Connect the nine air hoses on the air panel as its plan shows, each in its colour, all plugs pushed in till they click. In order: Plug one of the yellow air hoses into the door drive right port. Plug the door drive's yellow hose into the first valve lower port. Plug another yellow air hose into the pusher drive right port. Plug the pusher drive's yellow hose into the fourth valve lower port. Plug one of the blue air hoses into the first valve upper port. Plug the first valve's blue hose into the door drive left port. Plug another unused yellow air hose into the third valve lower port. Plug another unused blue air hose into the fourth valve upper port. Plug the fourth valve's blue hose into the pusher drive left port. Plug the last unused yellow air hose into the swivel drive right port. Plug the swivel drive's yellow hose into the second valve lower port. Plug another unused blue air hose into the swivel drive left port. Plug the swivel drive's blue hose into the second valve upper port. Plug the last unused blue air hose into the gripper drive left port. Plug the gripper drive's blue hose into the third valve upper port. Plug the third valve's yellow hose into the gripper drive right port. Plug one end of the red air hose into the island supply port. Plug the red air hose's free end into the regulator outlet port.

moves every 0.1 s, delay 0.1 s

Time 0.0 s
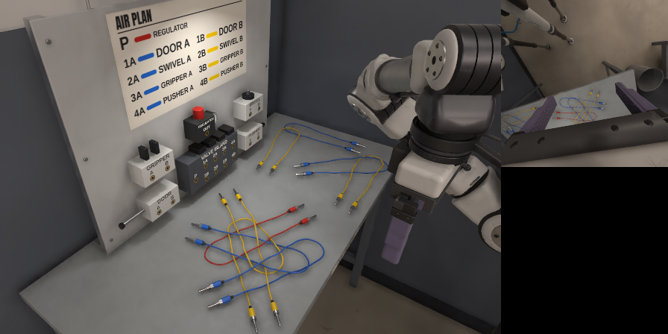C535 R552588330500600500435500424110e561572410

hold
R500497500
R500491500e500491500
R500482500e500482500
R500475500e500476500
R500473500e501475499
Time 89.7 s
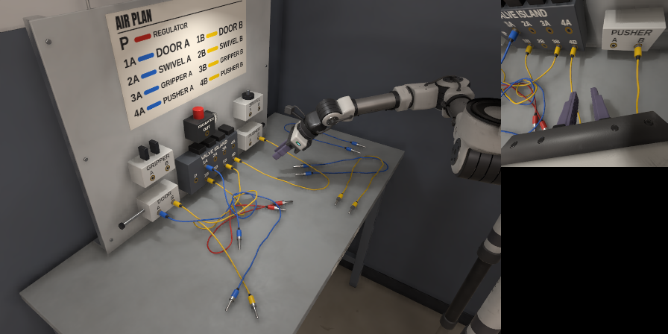C535 R527664496436576511516499599025e655604488

R555510510499484499500
R551514509500485499500
R545520508500485500500
R535523506499487500500
R522521504500491499500
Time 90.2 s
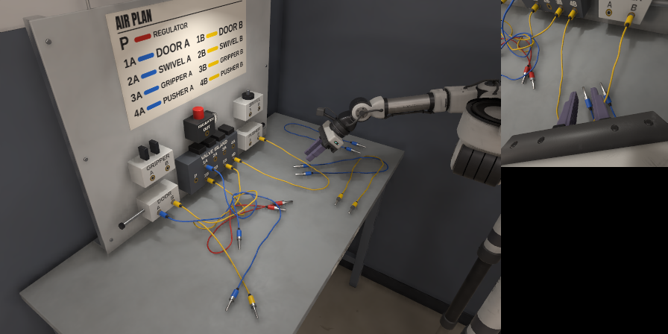C535 R552672501435576494490500600025e675609478

R511514502500495499500
hold
hold
hold
R496506499500499500496
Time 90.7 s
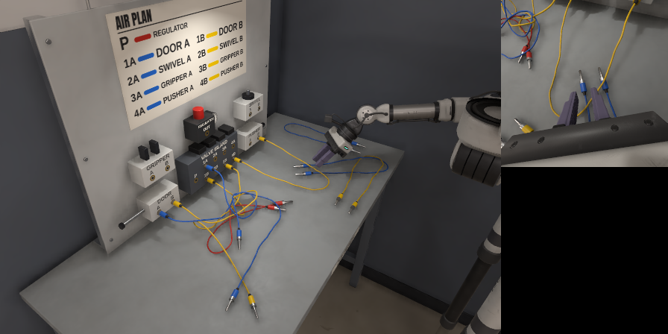C535 R555676501436577491486500599025e676612477

R491512497500498500500
R486519495500498500500
R485521495
R487518497500499500500
R492512498
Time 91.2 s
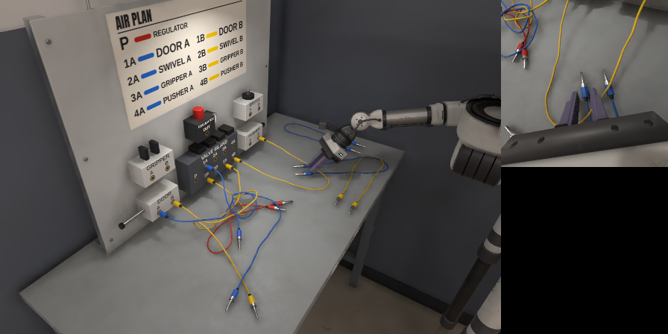C535 R549684500437577489484500599021e670617480

R496506500
R499502500
hold
R500500500500500500479
hold
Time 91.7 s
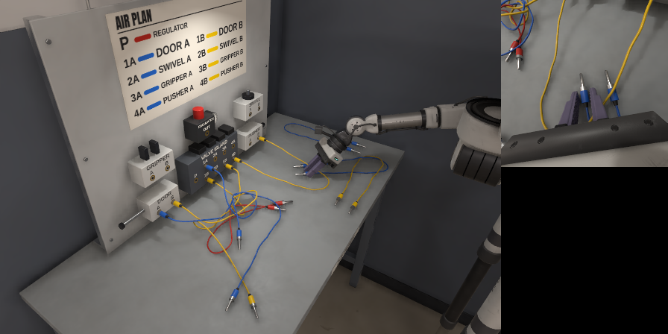C535 R548686499437577489483500599021e669618480

hold
hold
hold
hold
R500494500500501500500
R499485500500502500500
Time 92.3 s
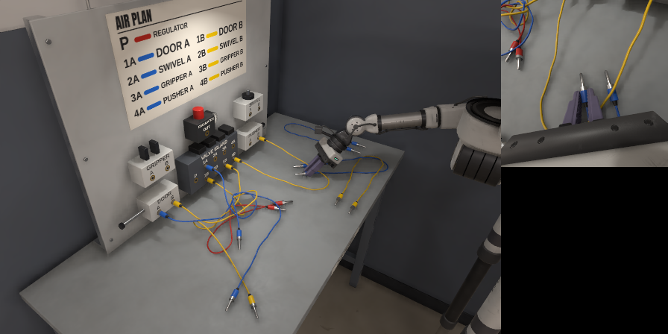C535 R548685499437577489483500599012e669617480

R496471501501506500500
R491461500500510500500
R481460498500515500500e491465508
R471466496500518500500e479470512
R459475494500520501500e466479517
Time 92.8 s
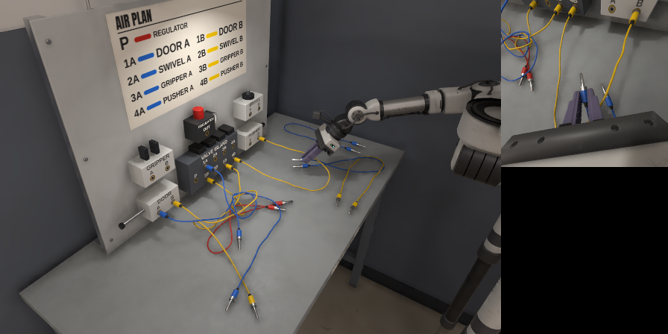C535 R538667498436577505507500600012e665603484

R451483492500520501500e456494520
R447488491500520501500
R446490491500520500500
R446488491500520500500
R448490491500520501500
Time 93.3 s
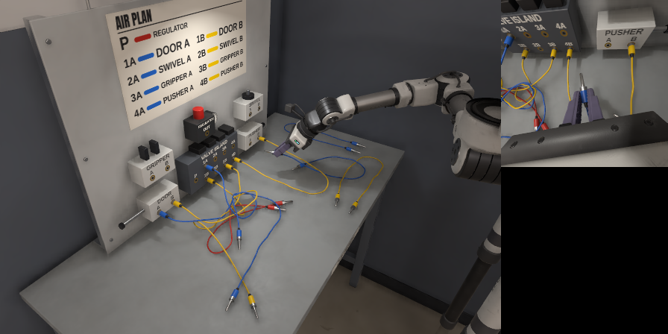C535 R513661494440576524537500593012e638604493

R452493495500518501500
R457497499500514500500
R469501503500508500500
R481503504500504500500
R493503504
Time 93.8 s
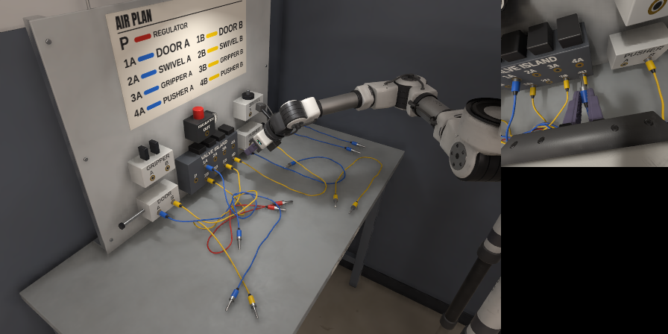C535 R494659493446576536556500583012e614607494

R498501501
hold
hold
hold
R497499503
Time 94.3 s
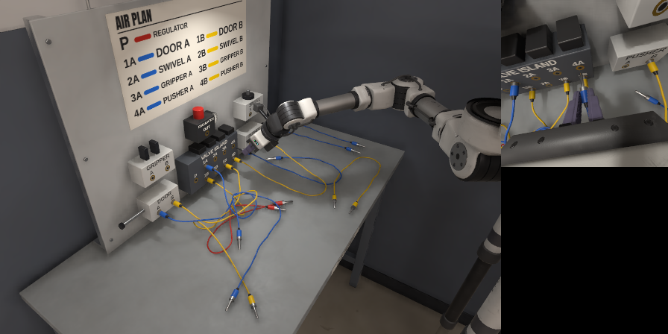C535 R494660494446576536556500583012e614607494

R494499505501500501500
R492499506e494497501
R491500506
R489500508
R488500509
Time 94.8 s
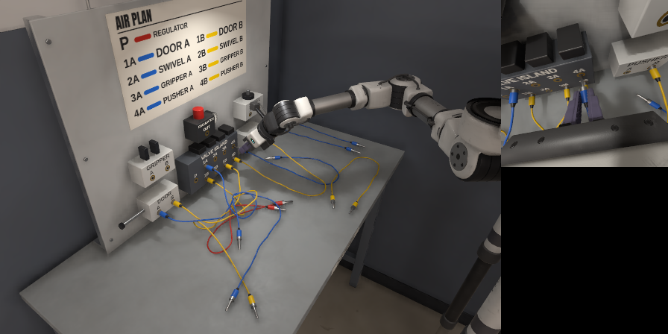C535 R490659497445575537556500583012e610606493

R488500509
R487500509
R488500508
R489501508
hold
